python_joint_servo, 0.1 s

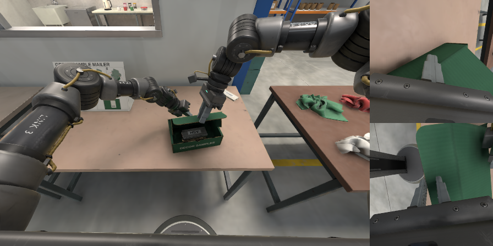R joints 113 18 -107 97 -60 36 -104, 488 -57 239, -23 30 -93, 96 20 -17, 21. L joints 92 11 -121 70 -20 17 -31, 662 -19 78, 18 -62 -77, -30 -78 55, 0. Torso joints 713. Base. Head 1 48. Camera 127 2 607, 67 1 -74, 2 -100 0
right.servo_j([1.980, 0.313, -1.872, 1.695, -1.046, 0.637, -1.807])
right.gripper.move(0.021)
left.servo_j([1.610, 0.184, -2.119, 1.224, -0.349, 0.292, -0.549])
left.gripper.move(0.000)
torso.move(0.713)
base.move(0.000, 0.000, 0.000)
head.move(0.016, 0.839)

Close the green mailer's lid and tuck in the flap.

right.servo_j([1.970, 0.397, -1.838, 1.919, -0.977, 0.319, -1.728])
right.gripper.move(0.018)
left.servo_j([1.608, 0.182, -2.120, 1.221, -0.350, 0.300, -0.550])
